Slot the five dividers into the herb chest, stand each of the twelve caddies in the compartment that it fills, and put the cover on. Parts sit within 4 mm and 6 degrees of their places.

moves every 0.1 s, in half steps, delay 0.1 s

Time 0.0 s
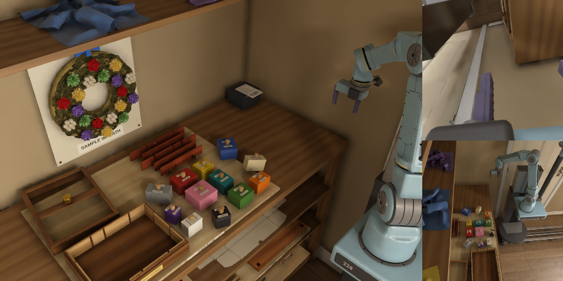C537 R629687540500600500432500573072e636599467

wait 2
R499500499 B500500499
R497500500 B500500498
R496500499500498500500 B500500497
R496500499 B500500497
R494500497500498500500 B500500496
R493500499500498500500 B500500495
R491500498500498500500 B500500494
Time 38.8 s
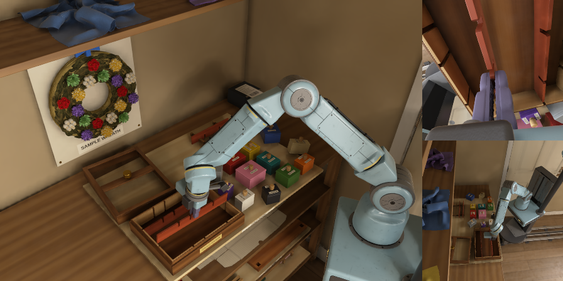C537 R489728454490599507436488576003e558630470

R503504500499502499500
R503504503498500496500
R503506505500500494500
R502508504501500496500
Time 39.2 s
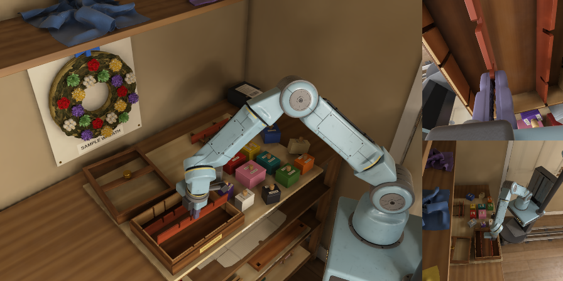C537 R489729454492599506436490576003e558630471

R503508503503500497500
R504506501503498497500
R507506498504496496500
R507506498503496494500
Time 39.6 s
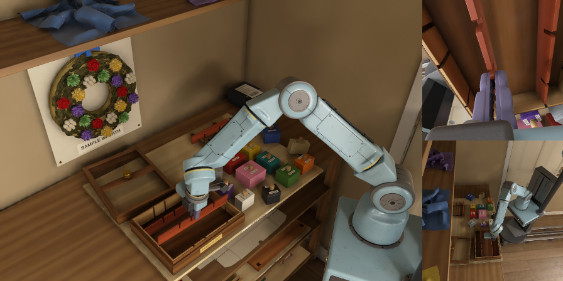C537 R490730454492599507434490574003e557631470

R504508501500498494500
R499506501495500493500
R496506502491502492500
R493506502491502492500
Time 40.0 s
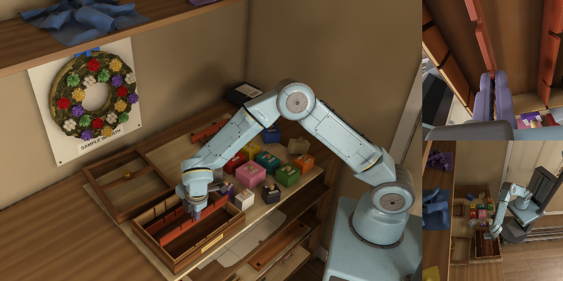C537 R490731455497600505433494574003e556632471

R494504500494502495500
hold
hold
R499510501500502500500
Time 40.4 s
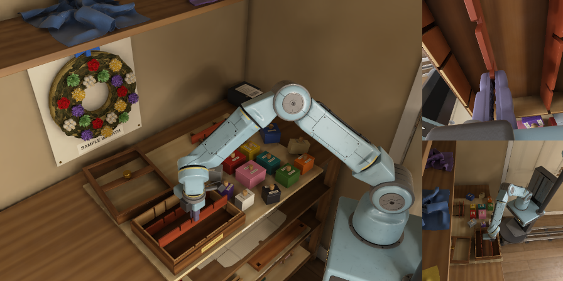C537 R490732455501600501433500575003e555635474

R499522501500500497500
R499532501
R500532500
R500530500
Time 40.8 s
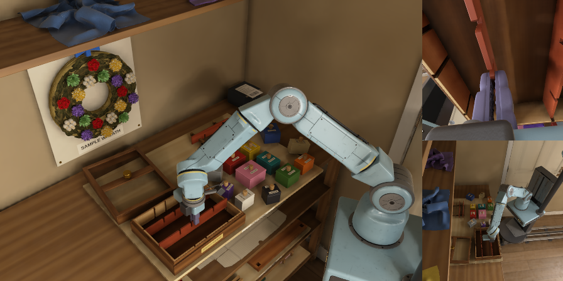C537 R490738455502600501433501574003e552638474

R499524501
hold
hold
R500504500500502500510
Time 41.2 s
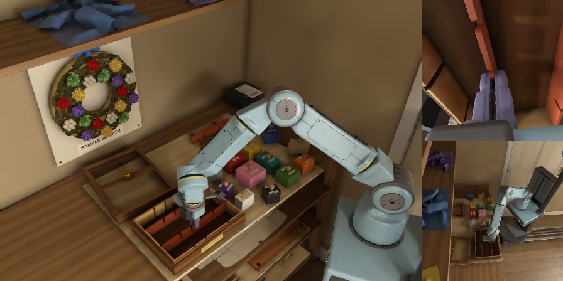C537 R490740455502600501433500574003e551640474

hold
R499502501
R499500501500500500500
R499498501
R501484499
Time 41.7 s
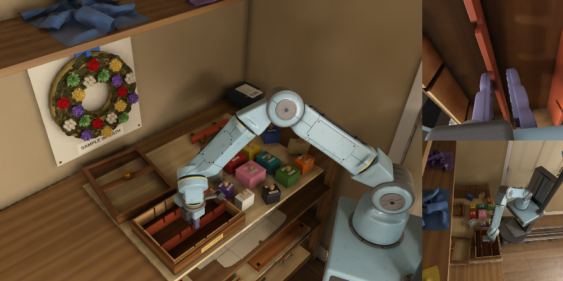C537 R490741455502600501434501575016e551640474

R506470500500502500500
R511460518500518500500
R512460543500536500500
R515472570501554501500
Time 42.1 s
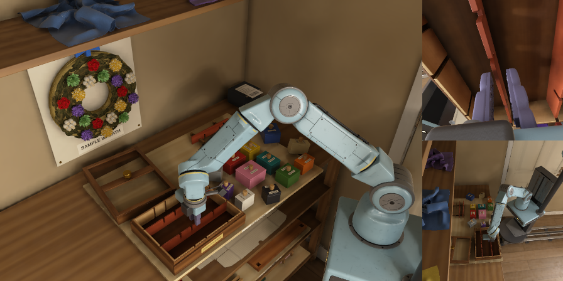C537 R491734457502600501441501581016e555634475

R519488584501566501500
R522496592501572501500
R523498591500572500500
R522498589500572500500
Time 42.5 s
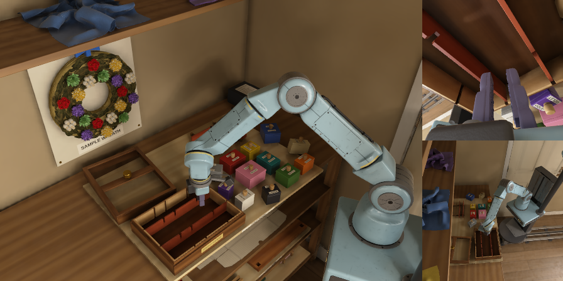C537 R495732473502600501480500598016e559631479

R521498594501572501500
R521500594501572501500e516496530
R522500589500572500500e514500532
R522500592501572499500e511502529
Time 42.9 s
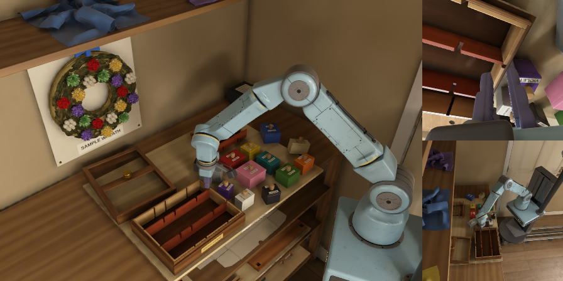C537 R500731495501600500540499592016e564629487

R522498592501572499500
R522500592501572501500
R522500589501572501500
R522500589500572500500
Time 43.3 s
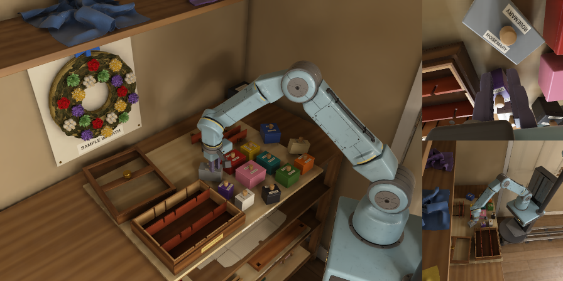C537 R505731513501600500578499562016e566630491

R522500589500570500500
R523500594500572500500
R520498591500572500500
R520500591500572500500
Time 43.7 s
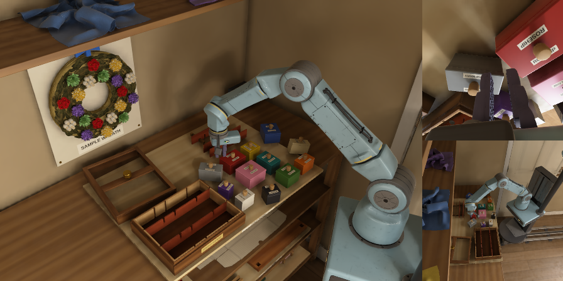C537 R511731535501600500600499506016e566634498

R523500594501572501500
R522502589501570501500
R520506591500570500500
R519516584500564500500
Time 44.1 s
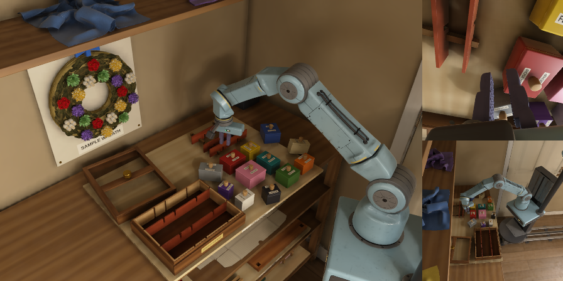C537 R515731555501600500588499453016e565641506

R515522567500552500500
R509524541500534500500
R505526521500518500500
R502518507
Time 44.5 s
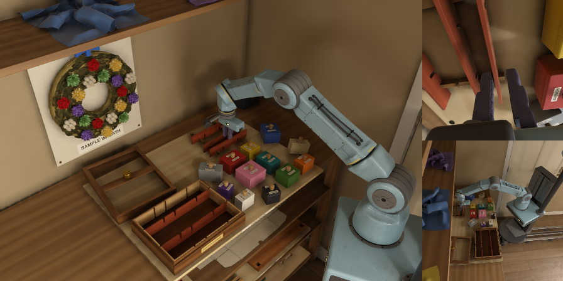C537 R518736568501600499567499426016e564649511

hold
hold
hold
R500510500
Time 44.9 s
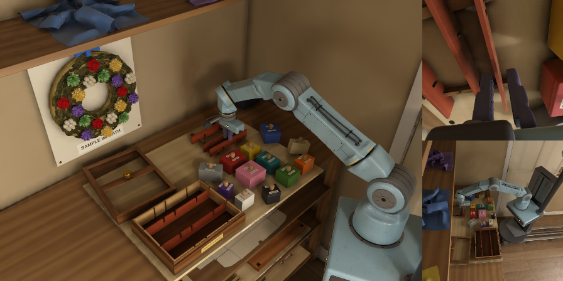C537 R518737568501600499566499425016e564649511

R499520501
R500528500
R501528499
R504524498
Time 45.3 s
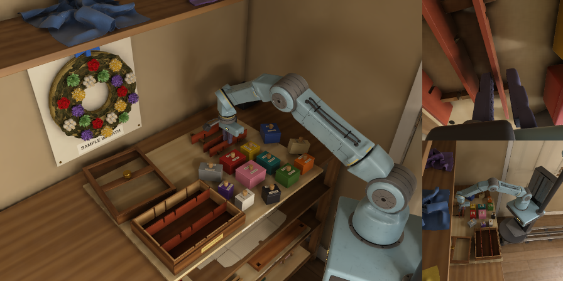C537 R519743568501600499566499425016e563652512

R501516499
R501508499
hold
hold
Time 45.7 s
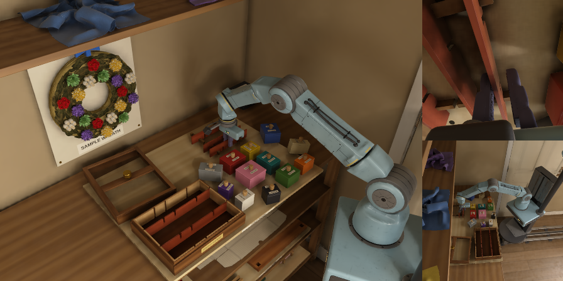C537 R519745568501600499567499425016e562653512

hold
R500500500503500500484
hold
R501498499500500500500
hold
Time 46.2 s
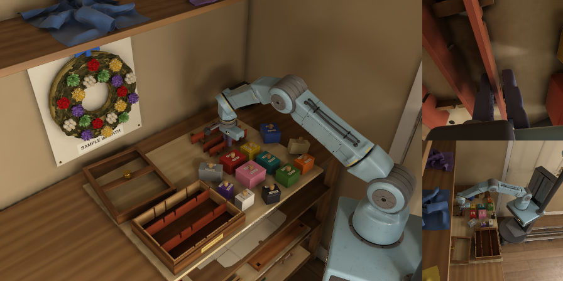C537 R519745568501600500567500425006e562652512

hold
R500500500
R500492500
R500480500
